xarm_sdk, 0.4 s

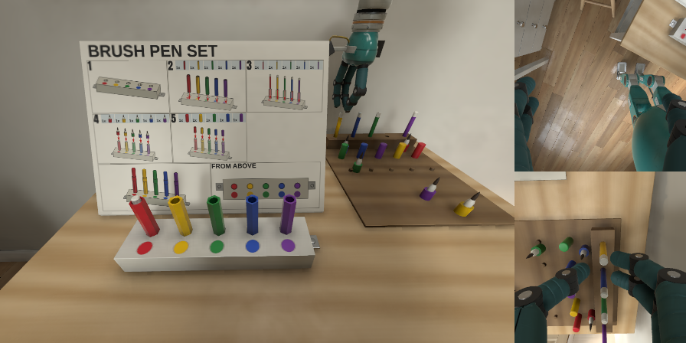R 542 -439 131, 0 1 -100, 93 -36 0, 21, tips 0 -19 145, 12 18 146, -12 19 146. L 314 358 418, 0 -1 -100, 1 -100 1, 126, tips 0 75 145, 12 -74 147, -12 -74 147. Base. Head -24 37. Camera 188 -36 278, 73 -33 -60, -41 -91 0
right.set_servo_cartesian([542.0, -438.9, 131.2, -179.8, -0.5, 68.7])
right.set_gripper_position(140)
right.move_thumb(0.0, -19.4, 144.9)
right.move_index(11.5, 18.4, 146.4)
right.move_middle(-11.5, 18.5, 146.3)
left.set_servo_cartesian([313.5, 357.7, 418.3, 179.7, -0.1, 0.3])
left.set_gripper_position(850)
left.move_thumb(0.0, 75.1, 145.5)
left.move_index(11.5, -74.1, 146.5)
left.move_middle(-11.5, -74.1, 146.5)
base.move(0.0, 0.0, 0.0)
head.move(-24.0, 36.6)

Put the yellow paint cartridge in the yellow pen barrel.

right.set_servo_cartesian([542.4, -438.2, 129.1, -180.2, -0.5, 69.2])
right.move_thumb(0.0, -19.5, 144.9)
right.move_index(11.5, 19.0, 146.4)
right.move_middle(-11.5, 19.0, 146.4)
left.set_servo_cartesian([313.6, 357.5, 418.2, 179.7, -0.1, 0.3])
base.move(-0.1, -0.2, 0.0)
